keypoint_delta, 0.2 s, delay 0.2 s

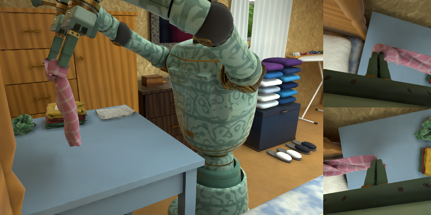R -327 65 729, -36 91 -22, -53 -1 85, 2. L -228 61 561, -37 90 -23, -51 1 86, 3. Base. Camera 1204, 0 30 95, 100 1 0

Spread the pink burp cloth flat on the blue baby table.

R491485494489495500494495493 L486485490491495500495495492 B500500500
